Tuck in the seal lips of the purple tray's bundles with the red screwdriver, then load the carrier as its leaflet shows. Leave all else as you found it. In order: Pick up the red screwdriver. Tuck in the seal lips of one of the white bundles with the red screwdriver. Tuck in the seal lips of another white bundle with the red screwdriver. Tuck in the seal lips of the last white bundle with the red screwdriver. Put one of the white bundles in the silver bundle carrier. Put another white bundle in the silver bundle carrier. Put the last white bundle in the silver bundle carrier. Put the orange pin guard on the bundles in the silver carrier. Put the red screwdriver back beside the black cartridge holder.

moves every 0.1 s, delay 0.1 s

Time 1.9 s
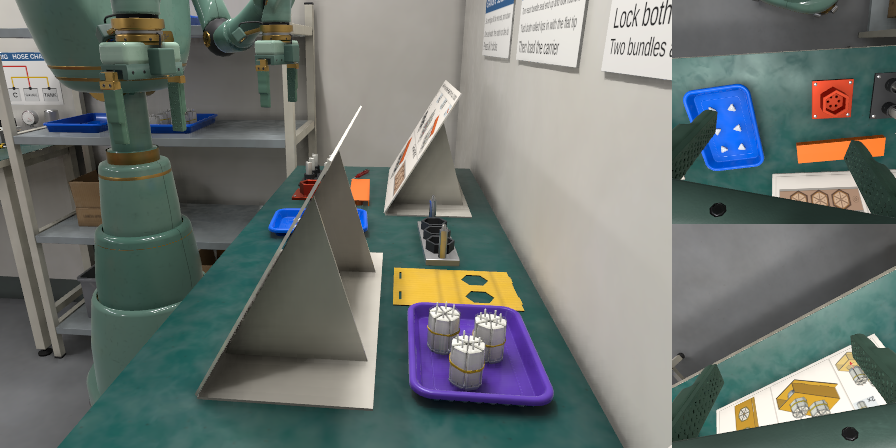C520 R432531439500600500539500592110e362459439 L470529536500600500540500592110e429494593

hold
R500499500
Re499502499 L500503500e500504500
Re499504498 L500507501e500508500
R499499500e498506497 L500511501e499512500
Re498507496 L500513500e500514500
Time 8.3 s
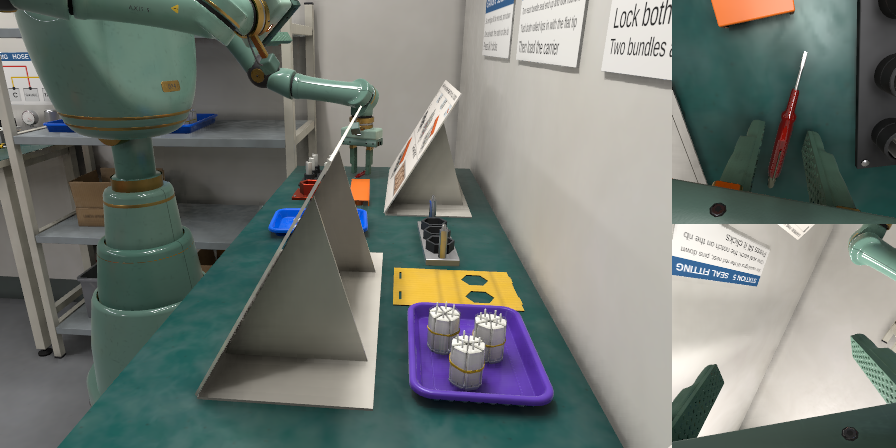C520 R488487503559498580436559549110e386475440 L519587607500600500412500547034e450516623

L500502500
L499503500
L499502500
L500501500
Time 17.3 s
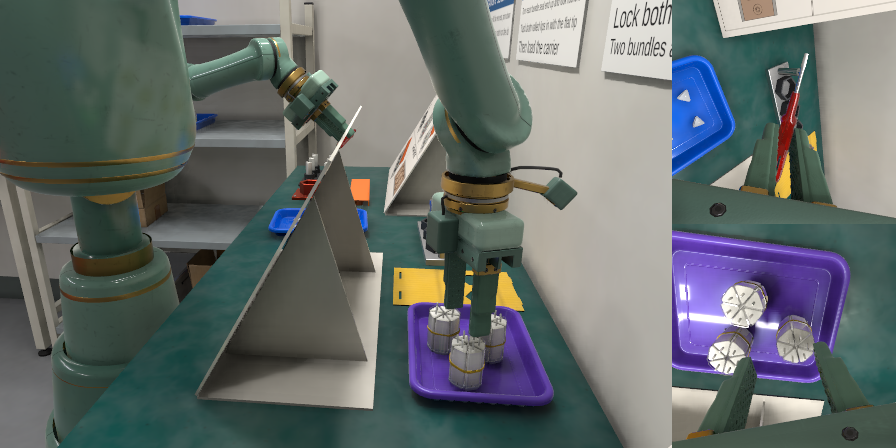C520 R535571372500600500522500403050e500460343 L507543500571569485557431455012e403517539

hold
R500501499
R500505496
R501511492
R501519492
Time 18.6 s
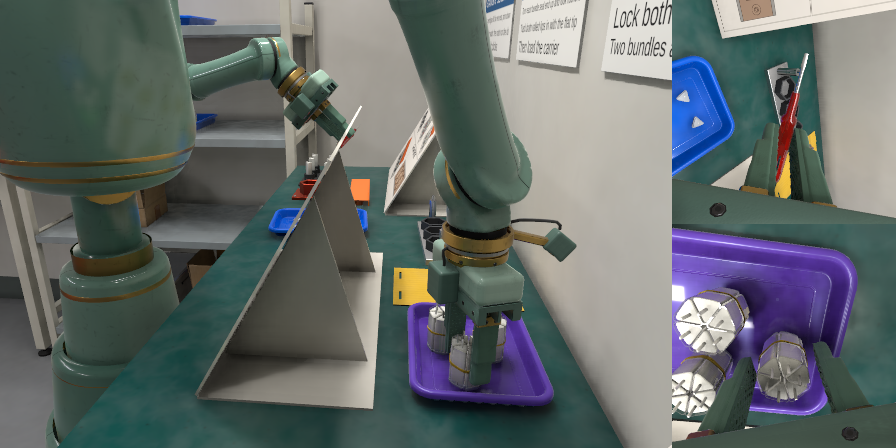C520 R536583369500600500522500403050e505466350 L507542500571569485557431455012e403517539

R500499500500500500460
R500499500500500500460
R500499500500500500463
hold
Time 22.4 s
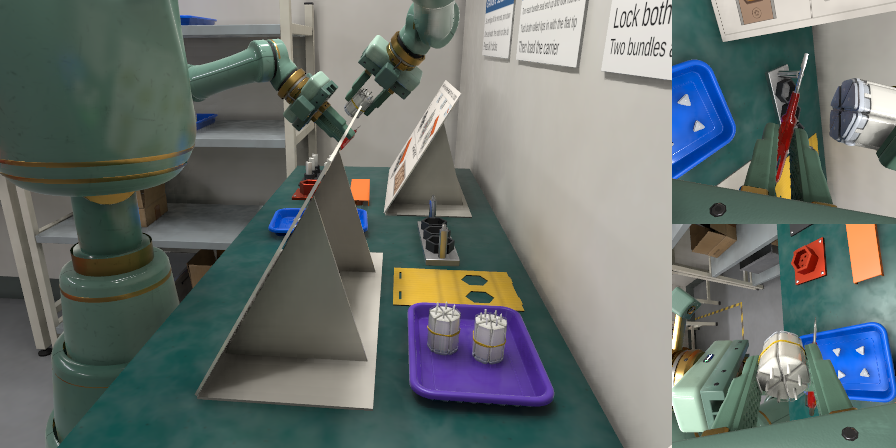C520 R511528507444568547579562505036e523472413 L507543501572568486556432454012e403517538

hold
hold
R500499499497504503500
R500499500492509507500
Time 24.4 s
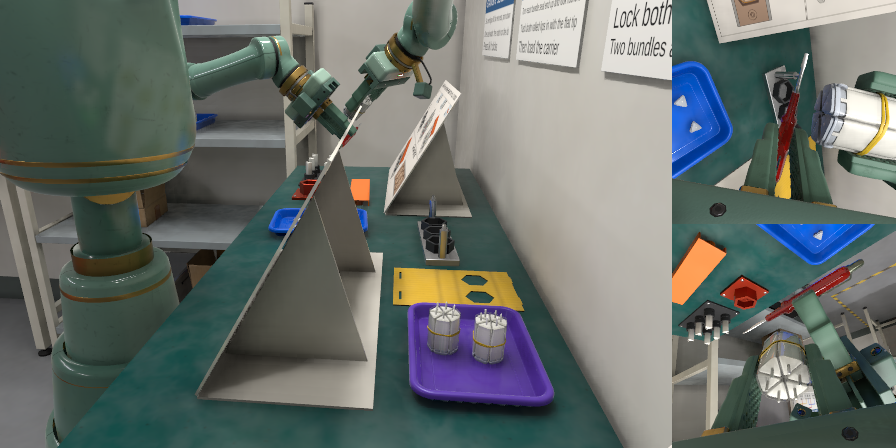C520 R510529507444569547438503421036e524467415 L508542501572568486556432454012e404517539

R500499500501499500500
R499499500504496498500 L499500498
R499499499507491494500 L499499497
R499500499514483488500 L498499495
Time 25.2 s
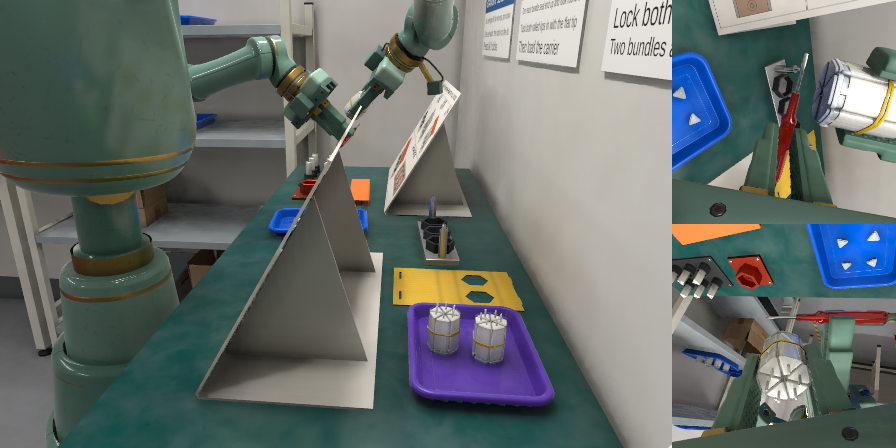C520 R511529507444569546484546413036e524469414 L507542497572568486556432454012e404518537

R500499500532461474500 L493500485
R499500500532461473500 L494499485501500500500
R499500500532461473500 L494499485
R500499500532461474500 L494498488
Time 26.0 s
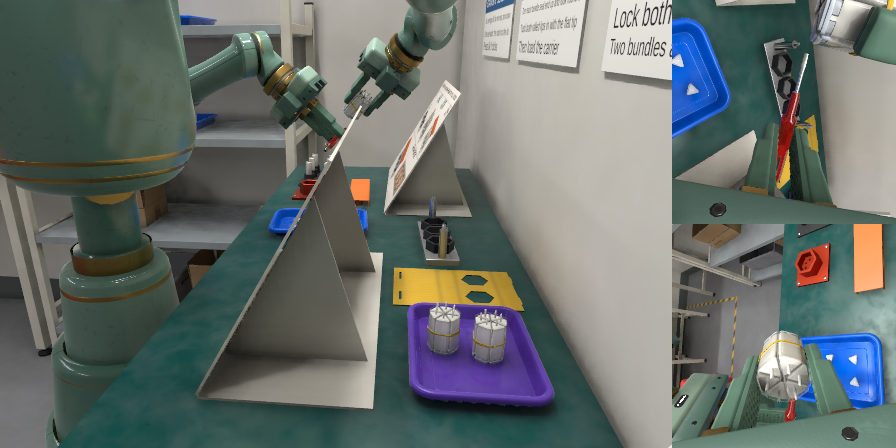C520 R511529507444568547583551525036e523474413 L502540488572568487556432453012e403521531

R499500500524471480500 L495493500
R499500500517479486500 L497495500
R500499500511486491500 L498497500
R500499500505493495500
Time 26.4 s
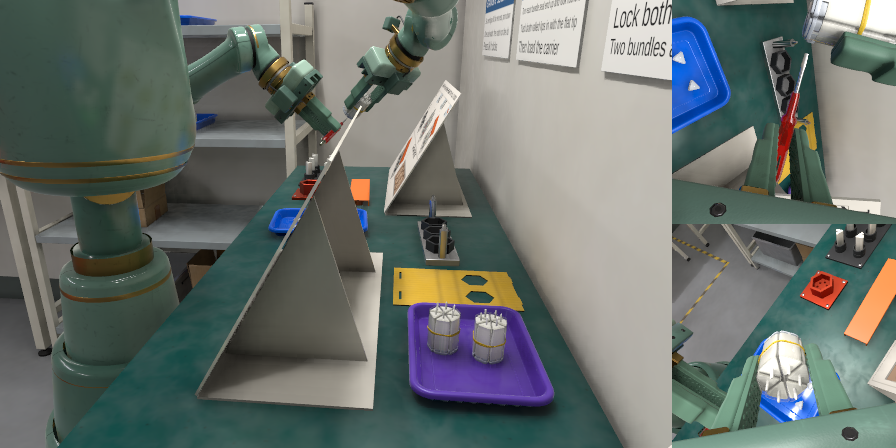C520 R511529507444568547574516566036e522475413 L500537487572568487556432453012e402521532

hold
hold
hold
L501499502
L502499504
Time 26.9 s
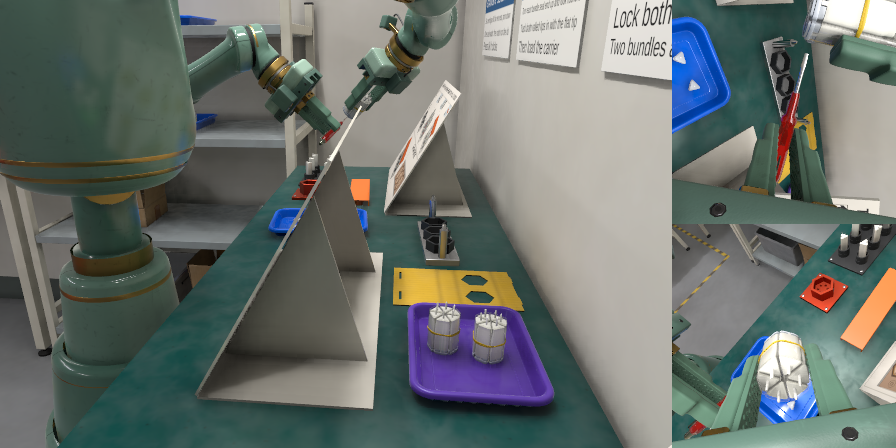C520 R511528507444569546571512569036e522475413 L500537488572568487556432453012e402521532

L503498505
R500500499501500500500 L502498505
L502498505
L502498505
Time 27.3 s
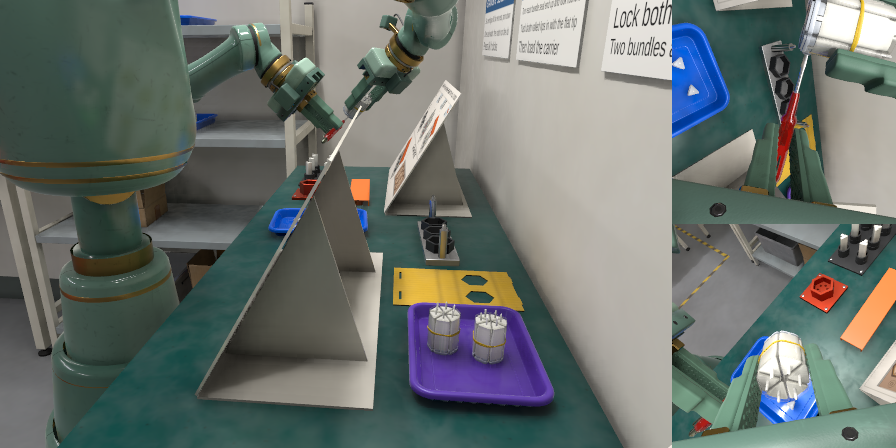C520 R511528507444569547572512569036e522475413 L501537489572568487556432453012e403520533

hold
hold
hold
L501499502
R498501498 L499500499
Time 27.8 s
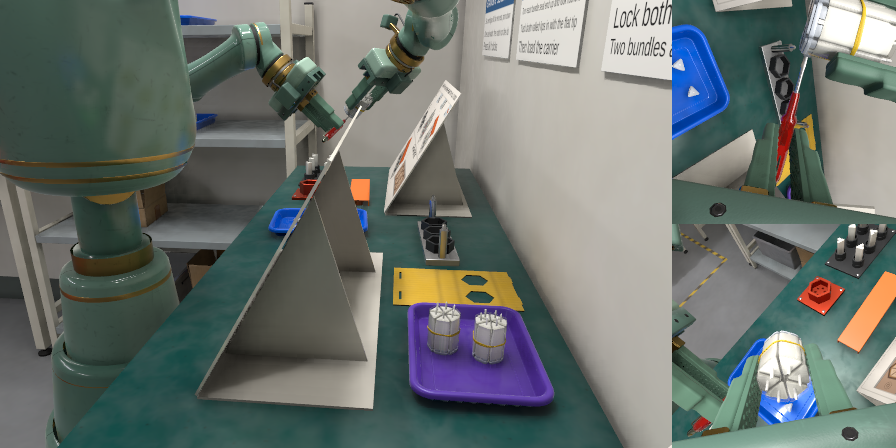C520 R511528507445568548572510569036e522476413 L501537490571569486556432453012e403520534

R498501498498500501500 L498501496
R499500498495503503500 L497501494
R499499499492508506500 L496501493
R499499500486517512500 L497501495
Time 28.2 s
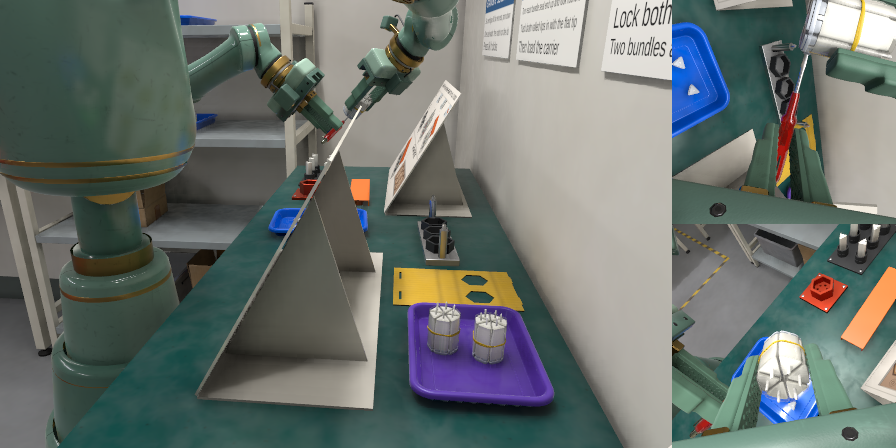C520 R511529507444568546573514567036e522475413 L501537489572568487556432453012e402520532

R499500501480525517500e501495500
R500500500474532522500
R500499500470537525500
R500499500469539526500
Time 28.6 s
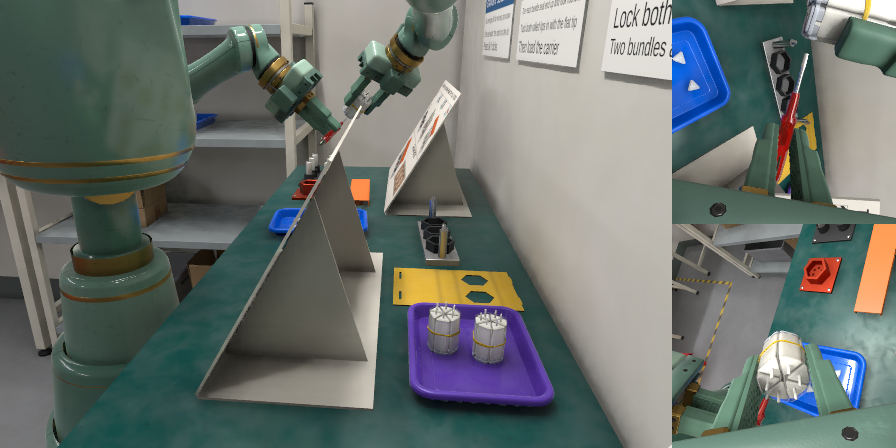C520 R510529507443568546582548531036e523474414 L500537488572568487556432453012e402521532

R499499500468539526500
R499499499468538526500
R500500500468538526500
R500500500472535524500 L500500500
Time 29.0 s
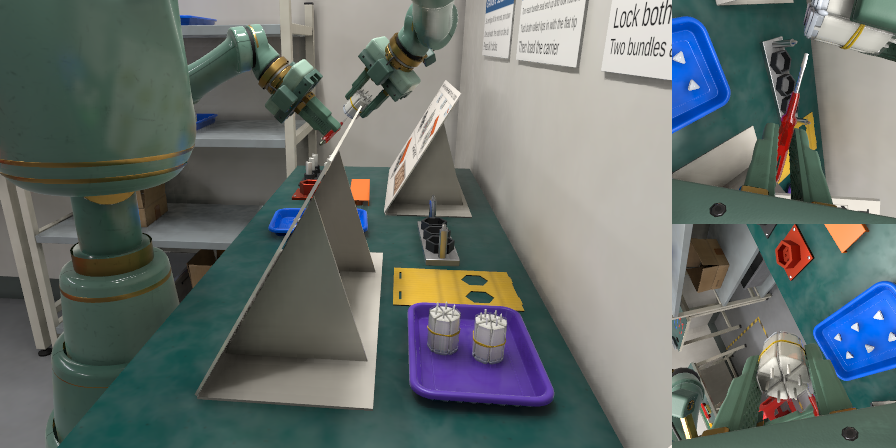C520 R510528507444568546555573459036e523472414 L500537487572568487556432453012e402521532

R500499500476529520500
R499499499482521514500
R499499500489513509500
R500500500495506504500
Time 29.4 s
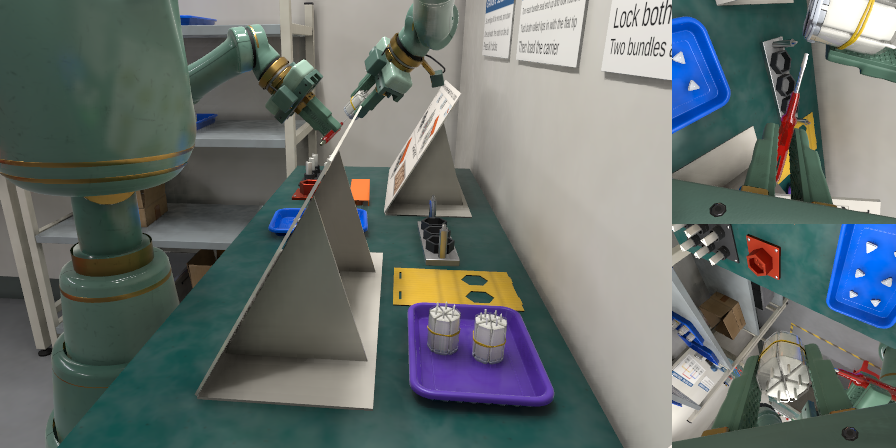C520 R511528507444568546508560421036e523470414 L500538487572568487556432453012e402521532

hold
R500499500500501500500
hold
hold
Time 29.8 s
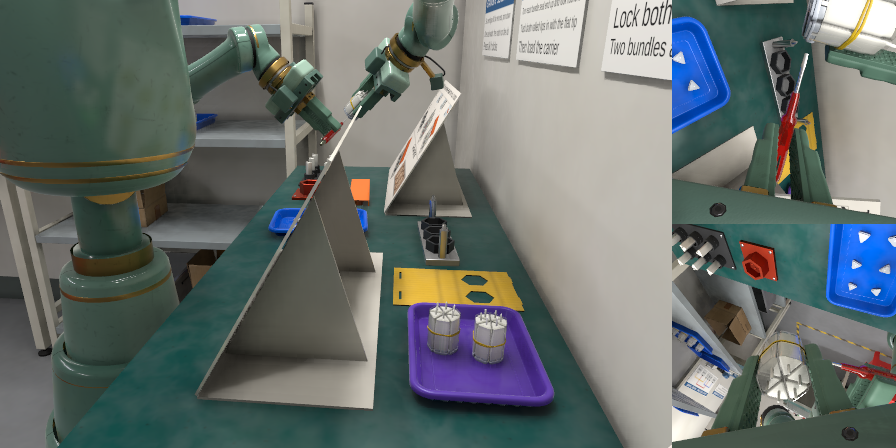C520 R511529507444568547501557418036e523470414 L500538488572568487556432453012e402521532

L501499502
L502498504
L502498504
L501498504
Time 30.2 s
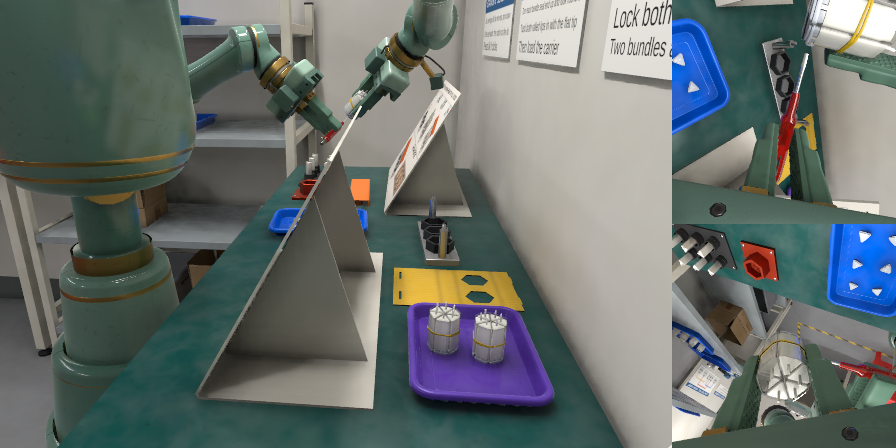C520 R511528507444568547500557418036e523470414 L501537488572568487556432453012e402521532

L501498504
L502498504
L502499504
L502499504e499500500
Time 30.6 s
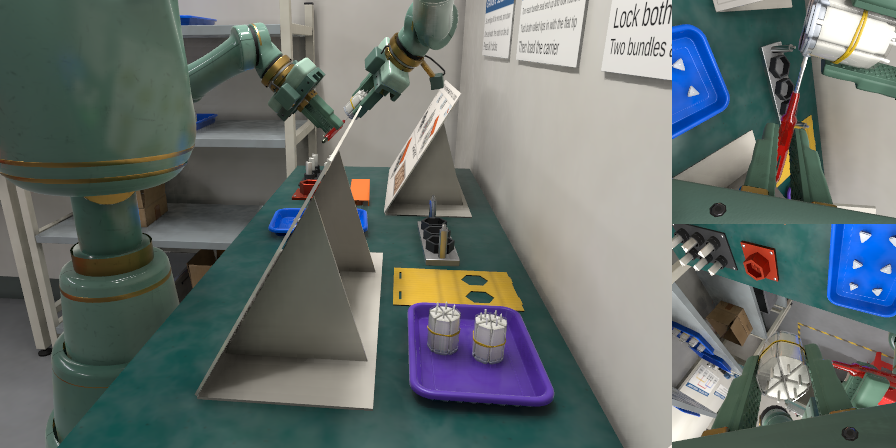C520 R511528507444568547500557418036e523470414 L501537490572568487556432453012e403520533

Le499501499
hold
hold
hold
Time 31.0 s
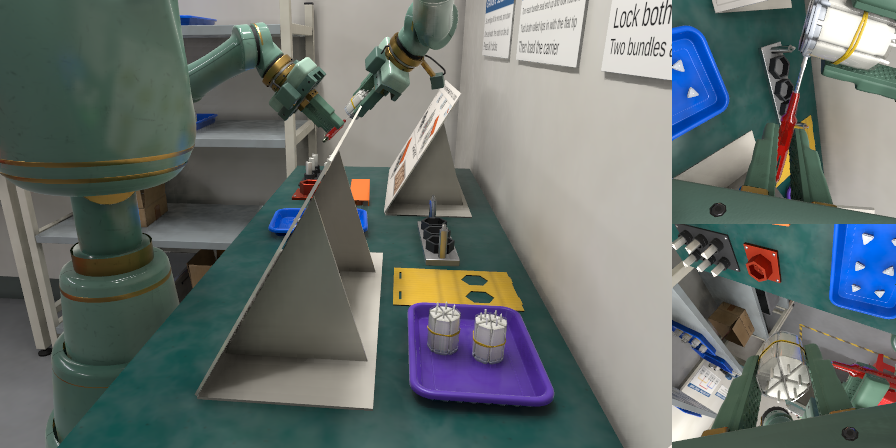C520 R511528507445568548500558418036e523470414 L502537490572568486556432453012e403520533

L498501498
R497500497498500502500 L497503493
R498500498496503504500 L499508491
R500500500492509506500 L504512494
R500500500485517512500 L508511503
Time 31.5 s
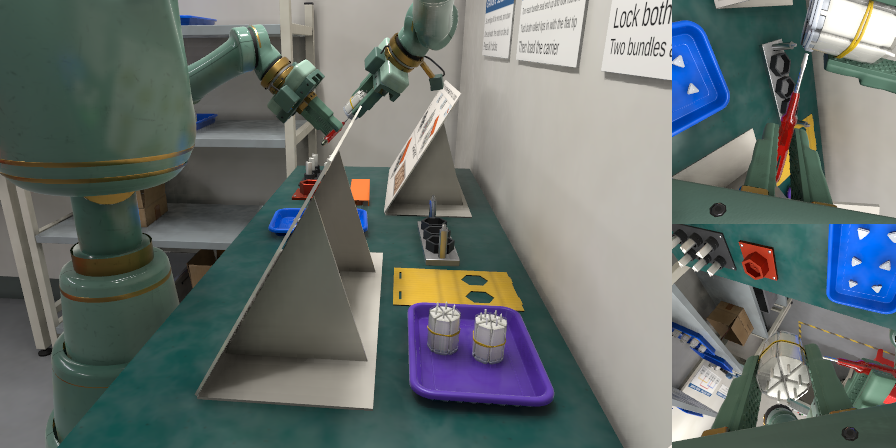C520 R510528507444568547497555417036e523470414 L501538488572568487557432453012e402521531

R500499500480525517500 L510507513
R500499500477529519500 L511504523
R499499500477528519500 L510501527
R499500500482521515500 L508500524
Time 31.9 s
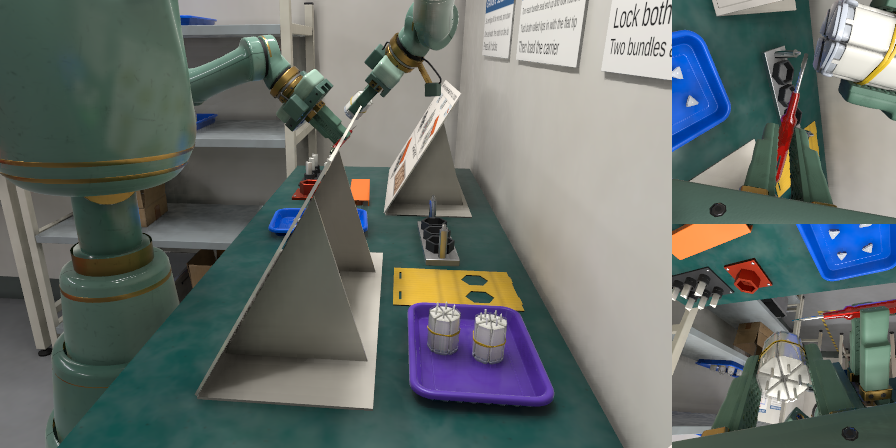C520 R511528507444568547459526413036e524469414 L506542493572568487556432453012e404519534

R500500500489513509500 L506499517
R500499499495506504500e501495502 L503499508
hold
hold
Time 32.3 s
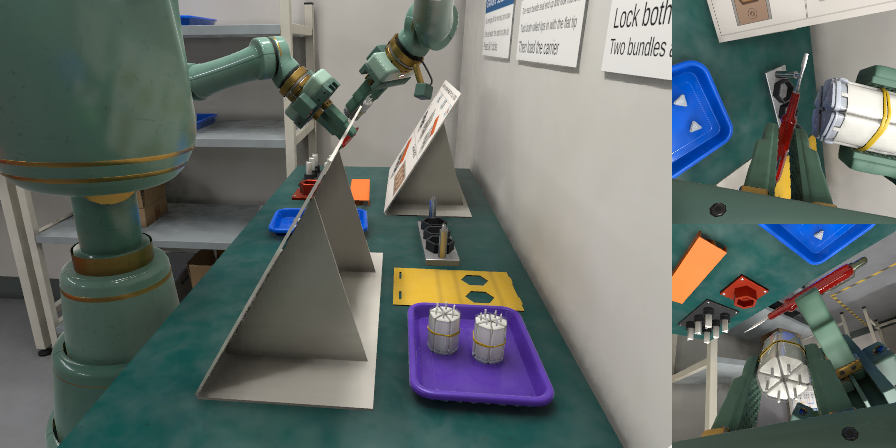C520 R511529507444568547438503421036e524467415 L508542500572568487556432453012e404517538

R499500500500500500500
hold
R500500500501499500500
R500499500503496497500 L499500499
R499499500507491494500 L499500498
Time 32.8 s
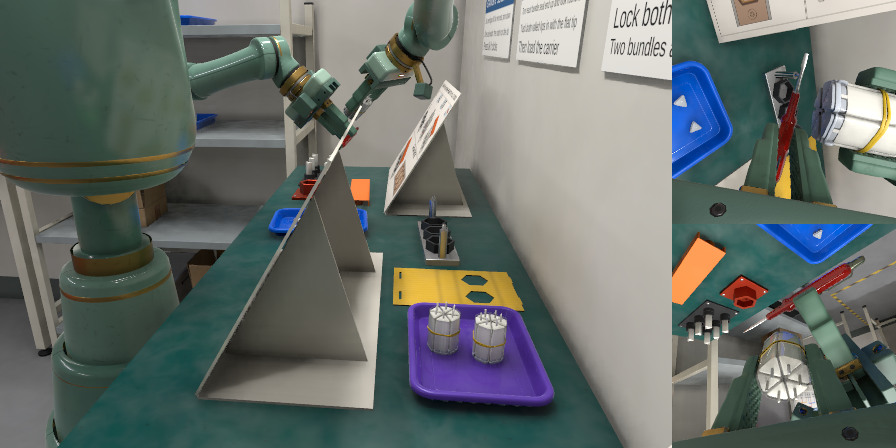C520 R511529507443568547438503421036e524467415 L508542500572568487556432453012e404517538

R499499500514483488500 L498499496
R499500499521475483500 L497499493
R500500499527468478500 L496499491
R500500500530464475500 L495499489
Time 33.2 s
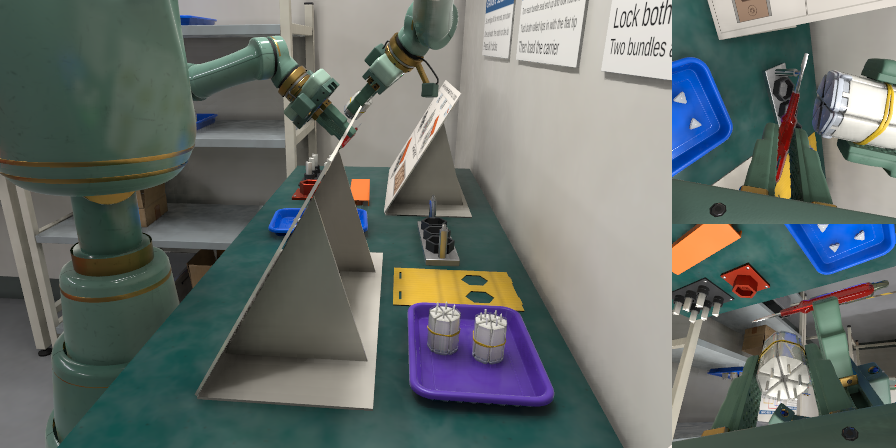C520 R510528507444568546461528412036e524468415 L508542499572568487557432453012e404517538

R500499500532462474500 L494499487
R499500500532461474500 L494500485
R500499500532461473500 L493499485
R499499500532461473500 L494498486
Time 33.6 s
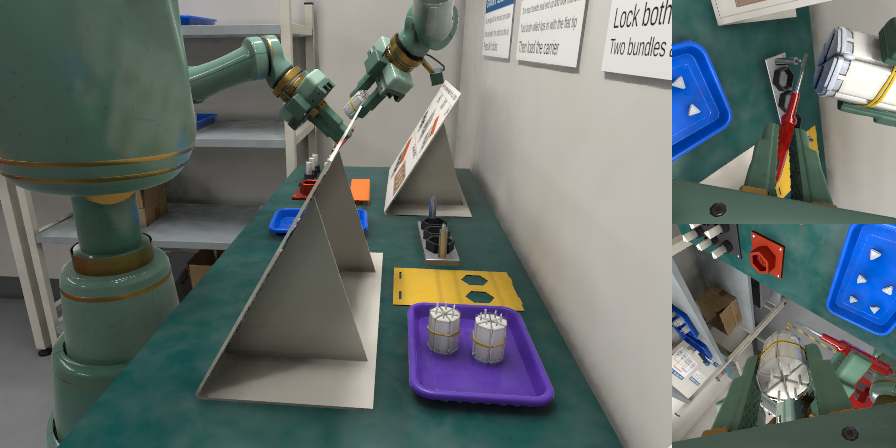C520 R511528507443568546526568431036e523471414 L505542494572568487556432453012e404519535

R499500500532461473500 L494498488e497505491
R500500500533460473500 L493496490e496505493
R500500500533461473500 L493494494e497503497
R499499500532462474500 L494493496e497501499
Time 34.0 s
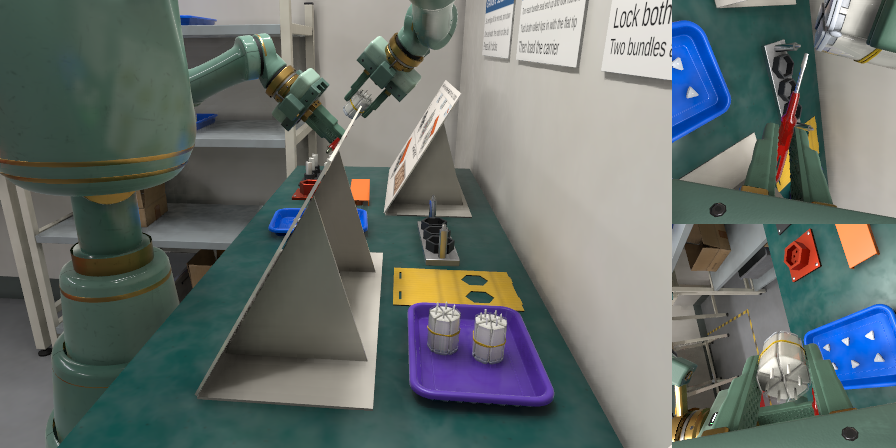C520 R511529507444569546576565496036e523473414 L503541488572568487556432453012e403521531

R499499500529465476500 L495492498e498500500
R500499500525470480500 L496493500e498500501
R500501499517478486500 L497495501e498501502
R500500500511486491500 L498497500
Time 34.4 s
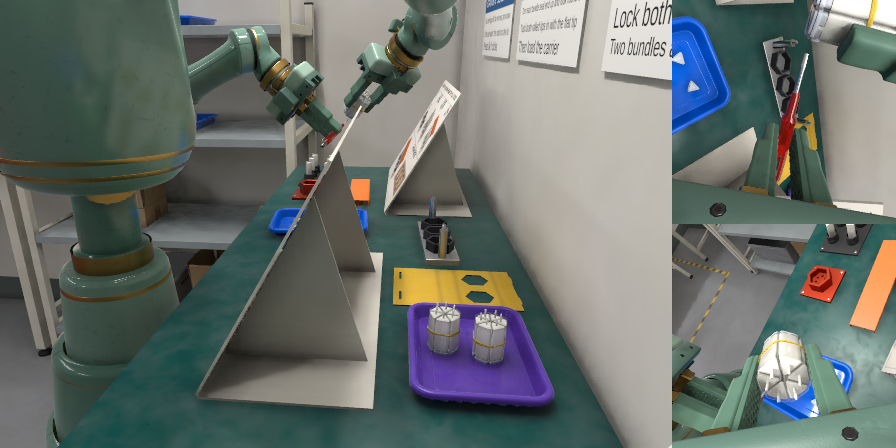C520 R510528507444568547578525557036e522475413 L501538488572568487556432453012e402521531

R499499500505494495500
R499499500502498498500
hold
hold
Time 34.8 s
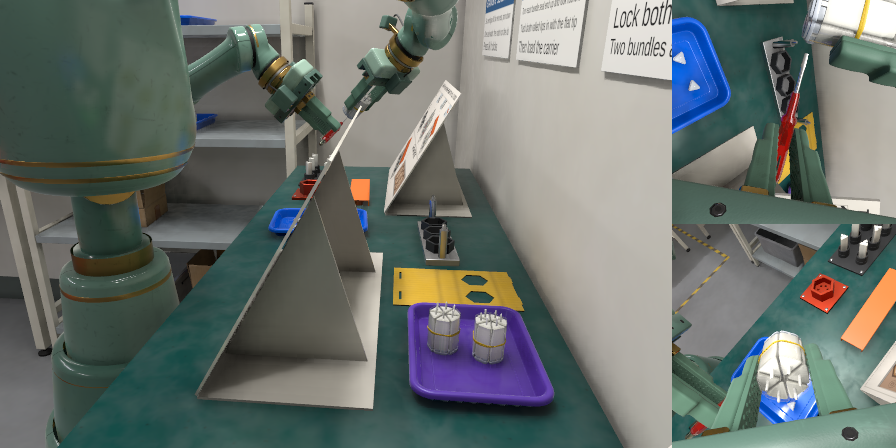C520 R510529507444568547571512569036e522475413 L500537488572568487556432453012e402521531

L500499502
L500498504
L500498504
L501498504
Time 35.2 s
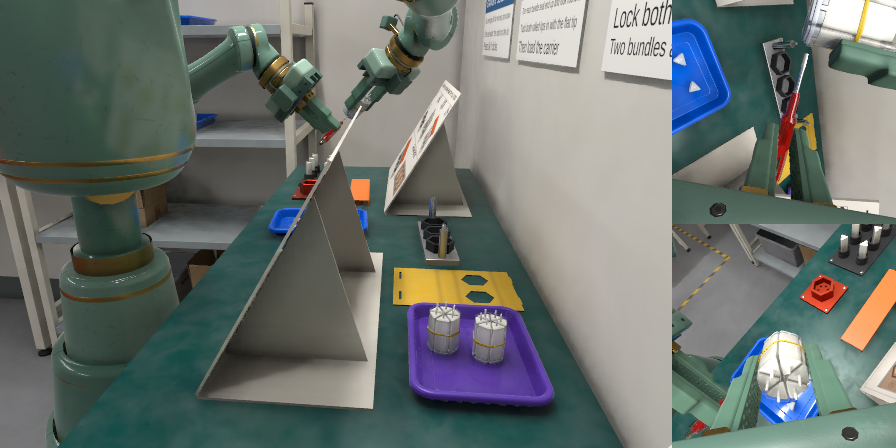C520 R511529507444568547571512569036e522475413 L500537488572568487556432453012e402521532

L502498504
L502498504
L501499504
L501499504500500499500
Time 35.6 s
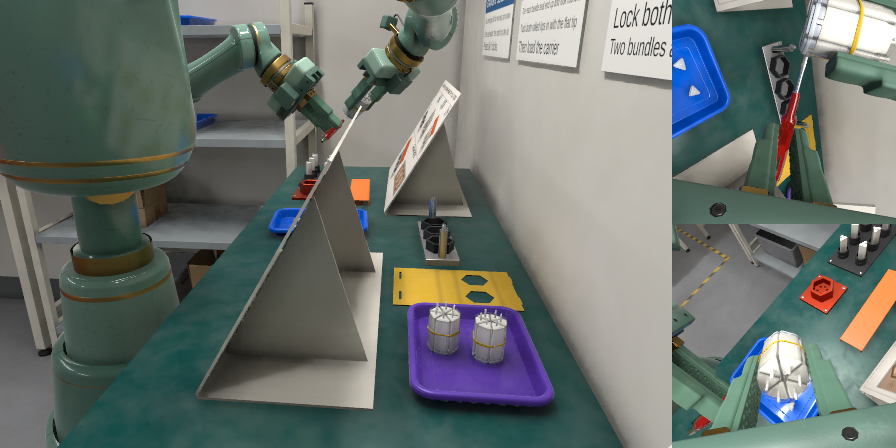C520 R511528507444568547572511569036e522475413 L501536490572569487556432453012e402520533

hold
L501499503
hold
L501499502
L499500499
R498500497498500501500 L498501496
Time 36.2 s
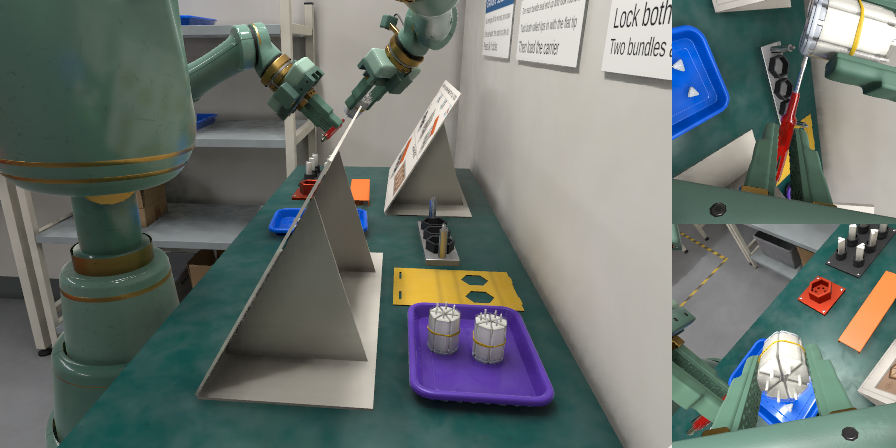C520 R511528507444568548572511569036e522475413 L501536490572568486556431453012e402520534

R499500498496503503500 L497502493500500500500
R500499499493508506500 L496502492
R500500500486517512500 L497501494
R499500500479525517500
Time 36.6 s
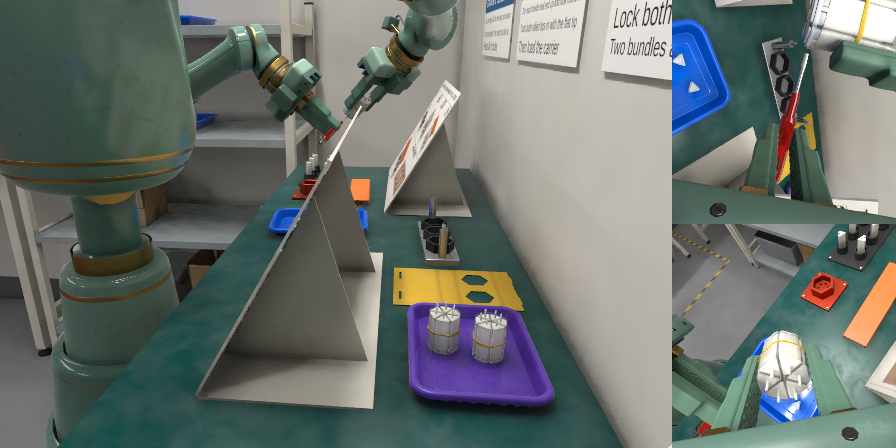C520 R511528507444568546575518564036e522475413 L500537488572568486556431453012e401521532

R499499500473532522500
R500499500470537524500
R500500500469539526500 L500500501
R500499500468540527500
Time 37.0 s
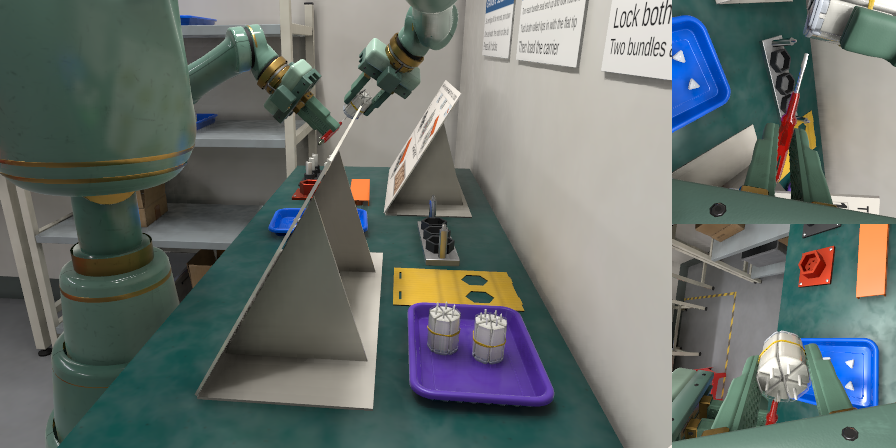C520 R510528507444568546581557514036e523474414 L500537487572568486556431453012e401521532

R500500499468539527500 L501500500
R500500499468538526500
R500500500471534523500e501492501
R499499500476529520500 L500499500
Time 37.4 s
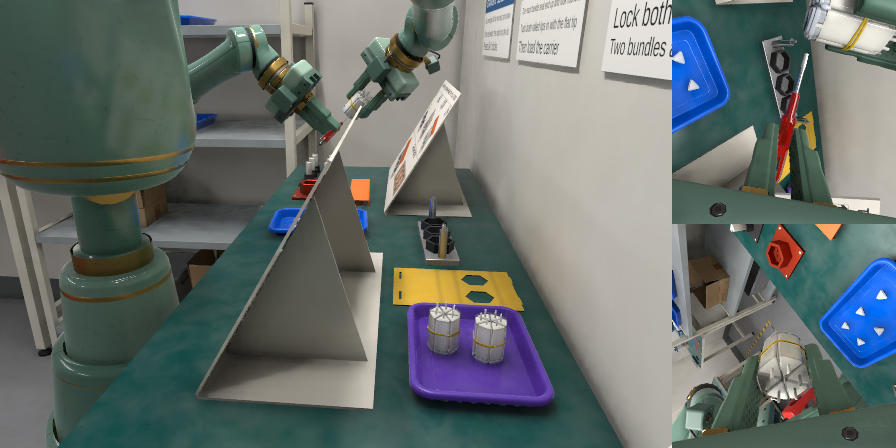C520 R511529507444568547540572444036e523472414 L500537488572568486556431453012e402521532

R499499500483521514500
R500499500489513509500
R500499500495506504500 L500500500
R500500500498502501500
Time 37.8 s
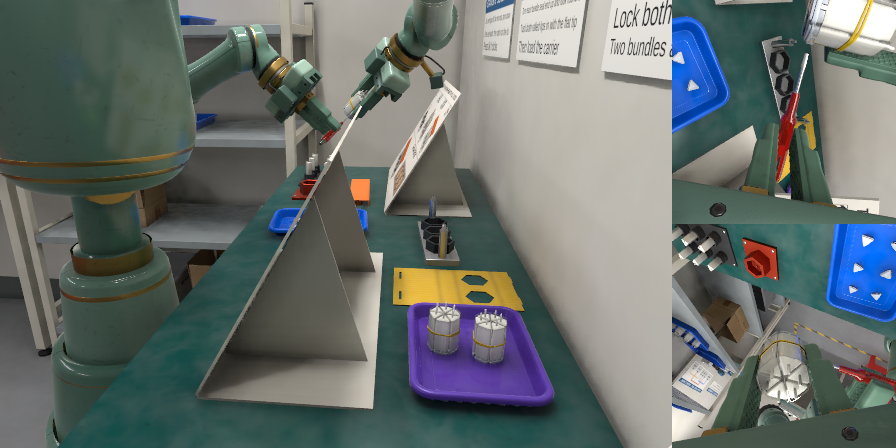C520 R511528507444568546503558418036e523470414 L500537488572568486556431453012e402521532

hold
hold
L500499502
L501499503
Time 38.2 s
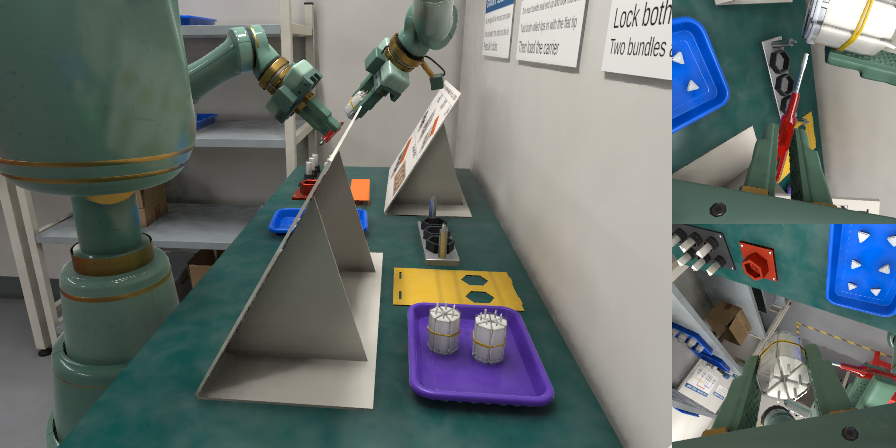C520 R511529507444569546501556417036e523470414 L500537488572568486556431453012e402521532

R499499500 L501499504
L501499504
L502498504
L502498504
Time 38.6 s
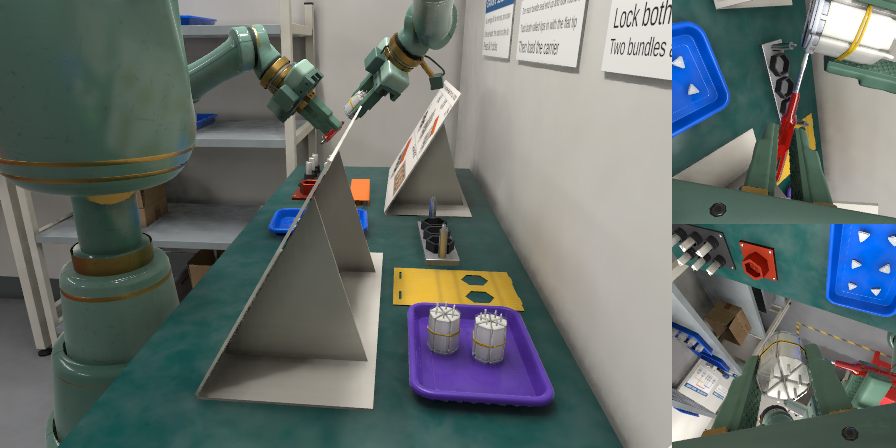C520 R511528507444569546501556417036e523470414 L501537489572568486556431453012e402520533

R500500499500500501500 L502498504
L502498505
hold
hold
